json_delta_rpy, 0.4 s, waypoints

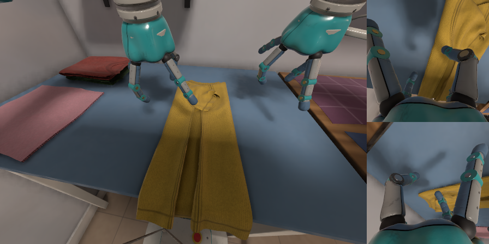R 462 -165 895, 23 0 -97, -25 97 -6, 48, tips 0 -30 123, 92 0 112, 0 31 123, -96 0 108. L 398 103 887, 19 -2 -98, 85 -49 17, 72, tips 0 43 123, 96 0 108, 0 -43 123, -93 0 112. Base. Head 9 46. Camera 156 12 1031, 69 10 -72, 15 -99 0

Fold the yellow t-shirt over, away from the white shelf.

{"right": {"position": {"x": 15.3, "y": 16.8, "z": -4.7}, "rotation": {"roll": -2.2, "pitch": -3.5, "yaw": 5.8}, "thumb": {"thumb_x": 0.0, "thumb_y": -0.1, "thumb_z": 0.0}, "index": {"index_x": 3.5, "index_y": 0.0, "index_z": -3.6}, "middle": {"middle_x": 0.0, "middle_y": 0.1, "middle_z": -0.1}, "ring": {"ring_x": -0.1, "ring_y": 0.0, "ring_z": -0.1}}, "left": {"position": {"x": 38.0, "y": 9.9, "z": 0.6}, "rotation": {"roll": -7.6, "pitch": -2.0, "yaw": 26.8}, "thumb": {"thumb_x": 0.0, "thumb_y": 0.1, "thumb_z": 0.0}, "index": {"index_x": 0.3, "index_y": 0.0, "index_z": 0.4}, "middle": {"middle_x": 0.0, "middle_y": 0.1, "middle_z": -0.6}, "ring": {"ring_x": -1.1, "ring_y": 0.0, "ring_z": -1.3}}}
